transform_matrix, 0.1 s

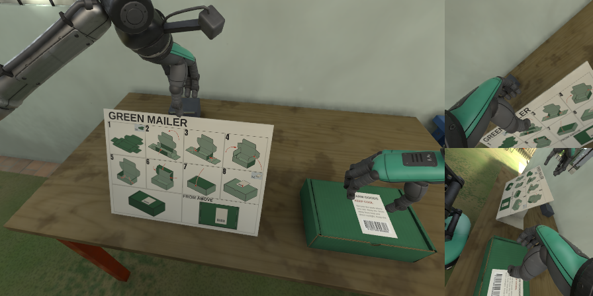R 340 -304 968, 0 0 -100, 47 88 0, 55, tips 15 12 124, 21 82 125, 4 81 125, -12 82 121, -27 85 109. L 505 77 1097, -2 1 -100, -97 22 2, 60, tips 15 -9 124, 21 -84 125, 4 -84 125, -13 -85 122, -28 -87 109. Base. Head 0 40. Camera 124 -1 1334, 71 0 -71, 0 -100 0
right matrix: -0.884 0.468 -0.001 0.340 0.468 0.884 -0.003 -0.304 -0.001 -0.003 -1.000 0.968; gripper: 0.055; thumb: 0.015 0.012 0.124; index: 0.021 0.082 0.125; middle: 0.004 0.081 0.125; ring: -0.012 0.082 0.121; little: -0.027 0.085 0.109
left matrix: -0.223 -0.974 -0.023 0.505 -0.975 0.223 0.006 0.077 -0.001 0.023 -1.000 1.097; gripper: 0.060; thumb: 0.015 -0.009 0.124; index: 0.021 -0.084 0.125; middle: 0.004 -0.084 0.125; ring: -0.013 -0.085 0.122; little: -0.028 -0.087 0.109
base: 0.000 0.000 0.000
head: -0.001 0.697

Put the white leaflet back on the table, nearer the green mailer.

right matrix: -0.884 0.468 0.000 0.340 0.468 0.884 -0.004 -0.304 -0.001 -0.004 -1.000 0.968; ring: -0.012 0.083 0.121
left matrix: -0.232 -0.969 0.081 0.484 -0.973 0.231 -0.022 0.083 0.002 -0.084 -0.996 1.113; thumb: 0.015 -0.008 0.124; index: 0.022 -0.084 0.125
head: 0.001 0.698
